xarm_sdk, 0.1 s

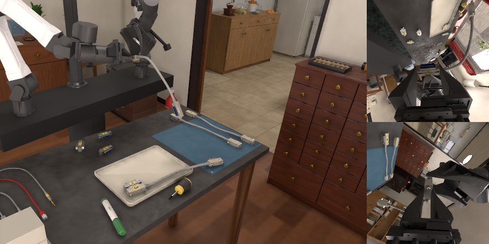R 292 0 292, 38 91 -14, -37 29 89, 16. L 300 39 290, 22 -77 -60, 92 -4 40, 54. Camera 1087 -762 617, -51 73 -46, 79 60 8
right.set_servo_cartesian([292.3, 0.3, 292.0, 98.7, 26.4, 161.1])
right.set_gripper_position(182)
left.set_servo_cartesian([300.3, 39.2, 289.8, 146.7, 44.0, 62.9])
left.set_gripper_position(611)

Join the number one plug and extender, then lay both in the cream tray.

right.set_servo_cartesian([292.3, 0.3, 292.5, 98.7, 26.4, 161.1])
right.set_gripper_position(328)
left.set_servo_cartesian([300.0, 38.9, 289.8, 146.7, 44.0, 62.9])
left.set_gripper_position(498)
